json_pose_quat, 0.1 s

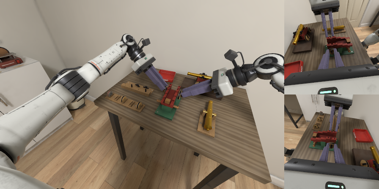R 591 1 77, 9 75 -65, 99 -12 0, 20. L 603 105 78, -10 -75 -66, -99 12 1, 20. Base. Head 22 39. Camera 149 32 389, 72 29 -63, 37 -93 0
{"right": {"position": [0.591, 0.001, 0.077], "rotation": [0.276, -0.679, -0.604, -0.313], "gripper": 0.020}, "left": {"position": [0.603, 0.105, 0.078], "rotation": [0.313, 0.603, -0.681, 0.273], "gripper": 0.020}, "base": [0.000, 0.000, 0.000], "head": [0.384, 0.682]}

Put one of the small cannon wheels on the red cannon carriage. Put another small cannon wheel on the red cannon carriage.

{"right": {"position": [0.589, -0.003, 0.083]}, "left": {"position": [0.604, 0.112, 0.083]}, "head": [0.385, 0.682]}
